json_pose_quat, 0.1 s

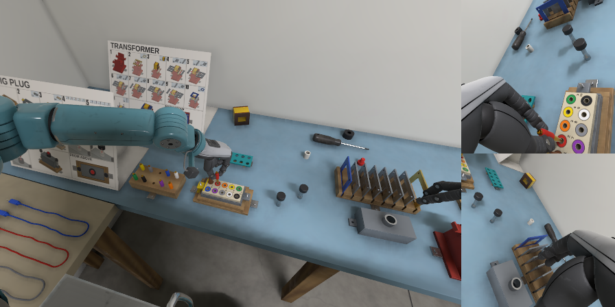R 384 -335 194, 0 -1 -100, 87 50 0, 96, tips 15 -12 123, 21 106 124, 4 106 125. L 457 150 92, -6 5 -100, -76 65 7, 1, tips 15 -35 125, 16 -57 126, 7 -44 68. Base. Head 15 48. Camera 121 20 576, 65 17 -74, 26 -97 0
{"right": {"position": [0.384, -0.335, 0.194], "rotation": [0.003, 0.500, 0.866, -0.002], "gripper": 0.096, "thumb": [0.015, -0.012, 0.123], "index": [0.021, 0.106, 0.124], "middle": [0.004, 0.106, 0.125]}, "left": {"position": [0.457, 0.150, 0.092], "rotation": [0.015, 0.419, -0.907, -0.034], "gripper": 0.001, "thumb": [0.015, -0.035, 0.125], "index": [0.016, -0.057, 0.126], "middle": [0.007, -0.044, 0.068]}, "base": [0.000, 0.000, 0.000], "head": [0.263, 0.838]}

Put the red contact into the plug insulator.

{"left": {"position": [0.457, 0.150, 0.077], "rotation": [0.015, 0.419, -0.907, -0.039], "gripper": 0.000, "thumb": [0.015, -0.039, 0.124], "index": [0.017, -0.052, 0.125], "middle": [0.007, -0.044, 0.069]}}
